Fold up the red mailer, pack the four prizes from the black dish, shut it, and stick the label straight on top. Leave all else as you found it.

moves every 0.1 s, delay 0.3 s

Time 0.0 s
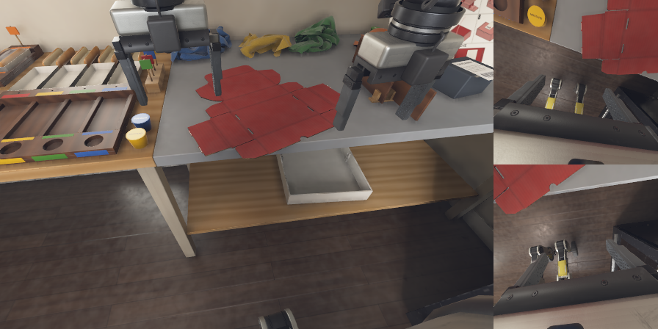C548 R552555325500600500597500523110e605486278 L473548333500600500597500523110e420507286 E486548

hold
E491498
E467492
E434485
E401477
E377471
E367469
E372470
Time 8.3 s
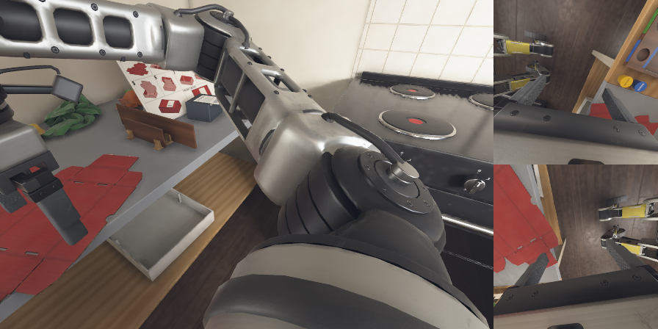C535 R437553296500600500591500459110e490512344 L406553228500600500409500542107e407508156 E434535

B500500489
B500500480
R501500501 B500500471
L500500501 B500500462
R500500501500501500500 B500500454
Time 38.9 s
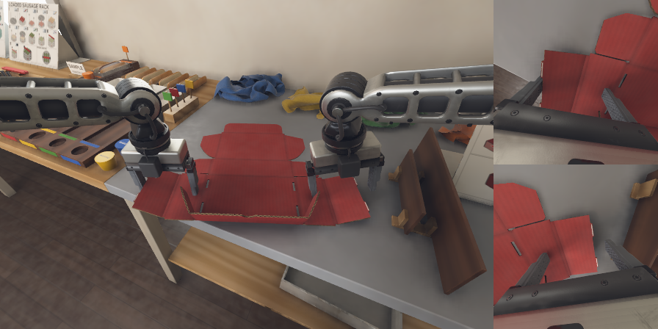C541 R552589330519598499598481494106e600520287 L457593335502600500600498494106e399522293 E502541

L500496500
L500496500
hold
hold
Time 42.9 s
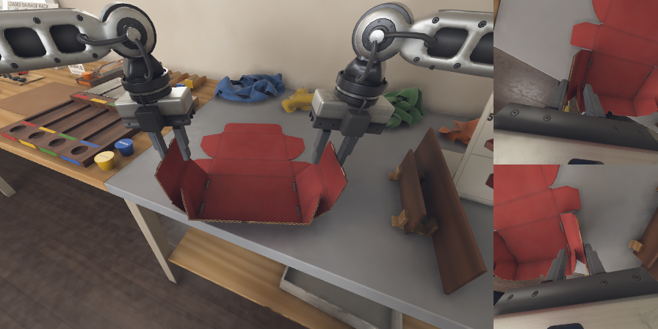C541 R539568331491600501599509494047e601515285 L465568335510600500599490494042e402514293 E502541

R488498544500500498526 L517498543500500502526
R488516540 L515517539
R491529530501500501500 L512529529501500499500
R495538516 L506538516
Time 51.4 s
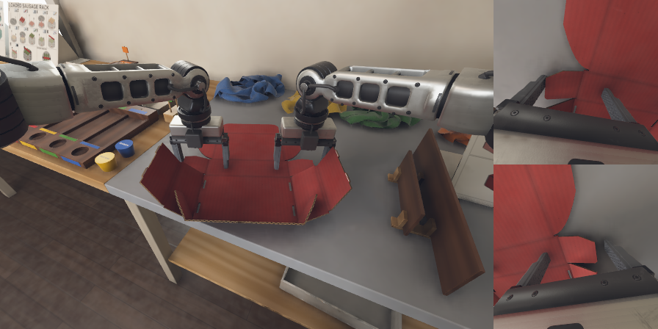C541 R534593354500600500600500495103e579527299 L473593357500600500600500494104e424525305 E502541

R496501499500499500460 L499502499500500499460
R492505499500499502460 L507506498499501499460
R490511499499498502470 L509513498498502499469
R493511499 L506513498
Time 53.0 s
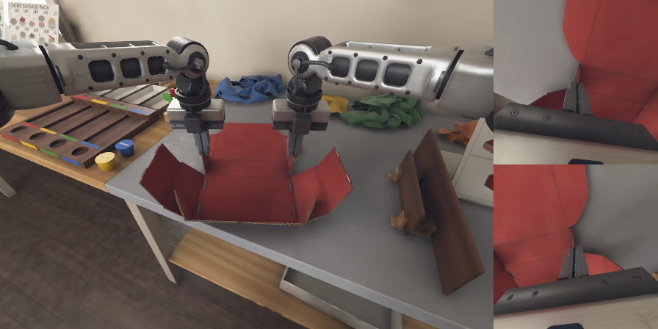C541 R528582354500600509600501495002e580519298 L475582356501600509600499495002e420518303 E502541

R500502488525500499500 L499500488524500499500
R500502489521500499500 L500501489521501499500
R500503491516500499511 L500502491516501499500
R500503495509500500500 L500502495508501500500
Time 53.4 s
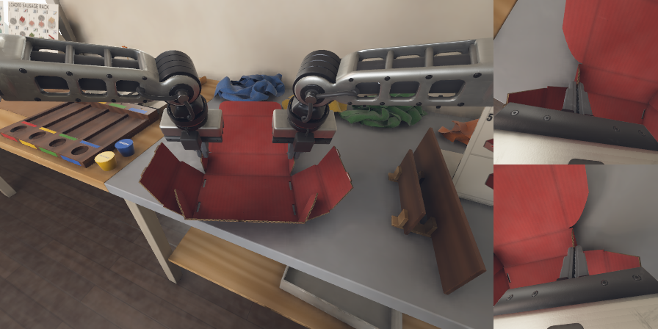C541 R527579349502590544600500495002e589514293 L475580352502589545600500496002e409513297 E502541

L501502498502500500500
hold
R500501500497500500500
R500502502483500500500e495502503
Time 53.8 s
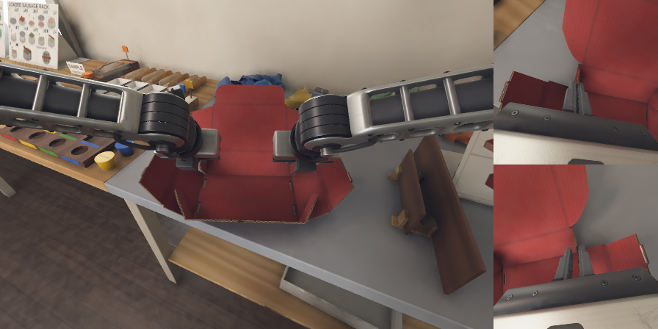C541 R527580346503579562600500495013e591514292 L475579349503579562600500495002e407514296 E502541

R501502503468500500500
R500502503462500502500 L500502500
R498503502464500502500
R498504502466500502500
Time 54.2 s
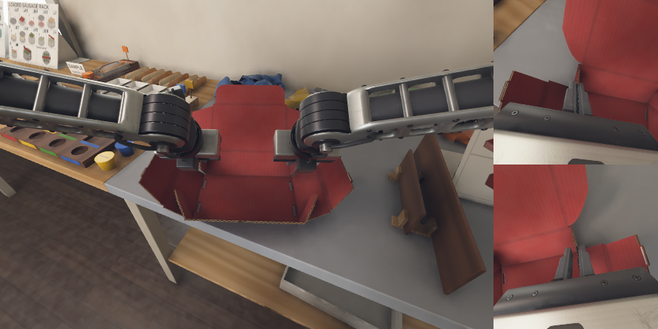C541 R528580347503588548600499494013e589515293 L475579349503579562600500495002e407514296 E502541

R499502502471500502500
R500502502479500501500
R500502502484500501500
R500502502486500500500
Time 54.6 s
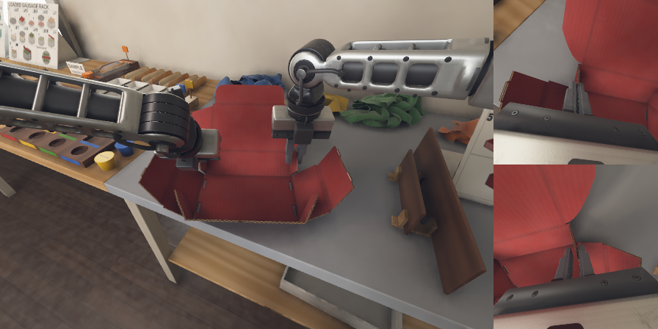C541 R527581347500600497600500494013e577520299 L475579349503579561600500495002e407514296 E502541

R500501502486500500500
R500501502486500500500
R500501501488500501500
R500500501493500500500
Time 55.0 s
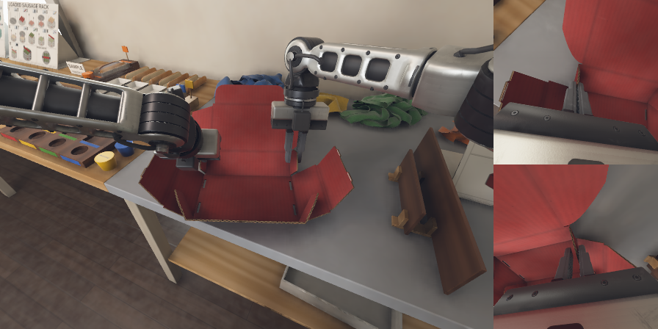C541 R527582348499596473600500495013e564525302 L475579349503579561600500495002e407514296 E502541

R501500501498500500487
hold
hold
hold
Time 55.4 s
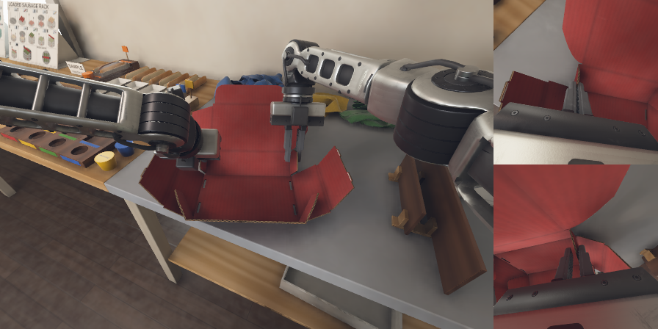C541 R527582348498591459600500495007e553529303 L475579349503579561600499495002e407514296 E502541

L500502500500501500511
hold
hold
hold
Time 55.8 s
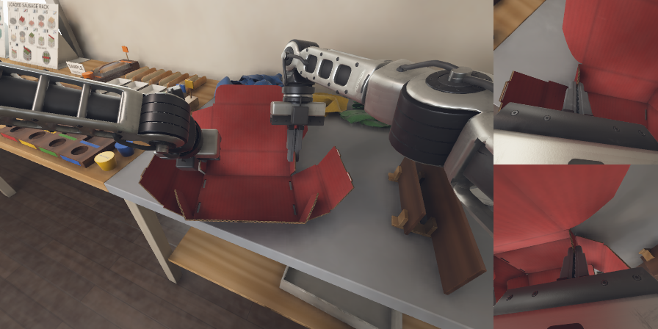C541 R528582348498591459600500495002e553528303 L475579349503579561600499495005e407514296 E502541

R499501500503501500500
R499501498507501499500 L500500498499500500500
R500500497511500500500 L501500497497500501500
R500500496513500500500 L501500496497500501500
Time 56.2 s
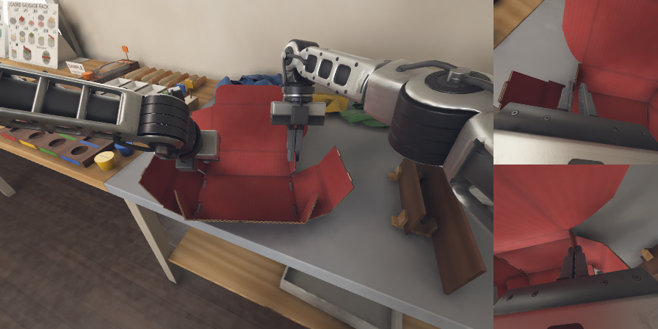C541 R528582348498591459600500495002e554528303 L475580349504579561600500495013e407514296 E502541

R500501495516500499500 L500501495497500500500
R500501492521500499500 L499503493497500500500
R500502491524500499500 L499504492497500500500
R500503490525499499500 L500505492497500500500
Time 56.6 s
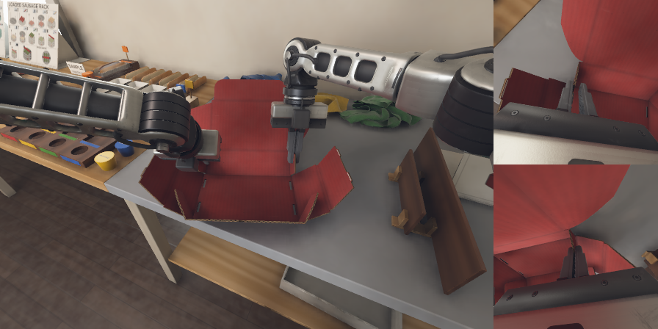C541 R527582347499597474600500494002e570523301 L475580347503581559600500495013e407514296 E502541

R499504489525499499500 L500505492496500500500
R499504489524499499500 L500506493495500500500
R499505491522499499500 L500506494494500500500
R499508493521500499500e509494494 L500506496492500500500
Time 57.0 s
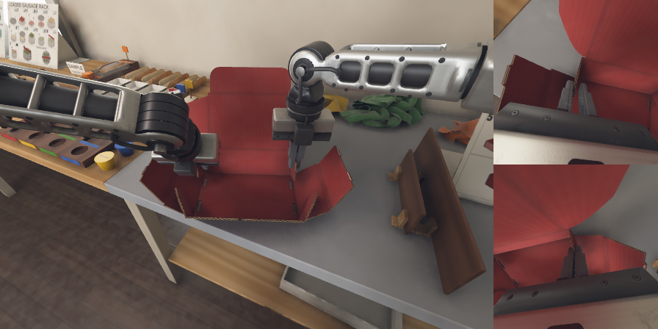C541 R527582343501600509600500494002e586517295 L474582344503584555600500495013e406514296 E502541

R499508494516500499500 L500495493492500501500
L499474486494500501500
R500503499501500500500 L496457483493500500517
L490452485485500500500
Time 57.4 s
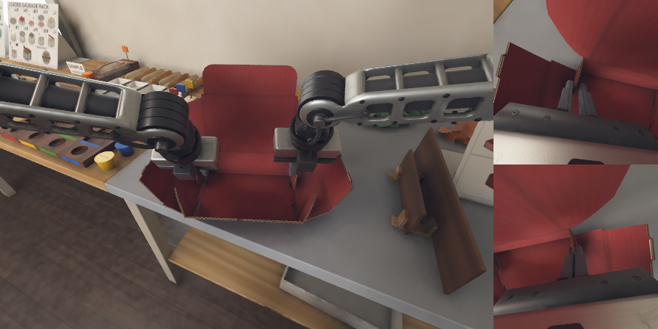C541 R527585340502591541600500494002e591515292 L474584341503589546600500495013e407514296 E502541

L485454491481501495540
L481457498484504485540
L473471502491506476534e458515468
L466496505496507472500
